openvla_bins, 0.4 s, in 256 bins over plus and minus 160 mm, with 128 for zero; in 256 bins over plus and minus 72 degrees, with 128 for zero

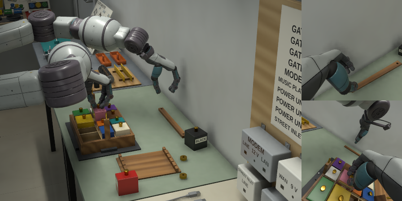R -210 12 1798, -1 91 42, 94 -13 31, 6, tips 22 42 153, 34 69 155, 9 69 155. L 62 -51 1927, 2 92 40, -95 14 -28, 41, tips 22 -27 153, 34 -89 154, 9 -88 155. Base. Camera 1708, -2 -92 -40

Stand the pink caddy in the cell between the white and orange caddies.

129 149 137 128 128 128 0 128 128 128 128 128 128 128 128 128 128 128 128 128 128 128 88 128 128 128 128 128 128 128 128 128 128 128 128
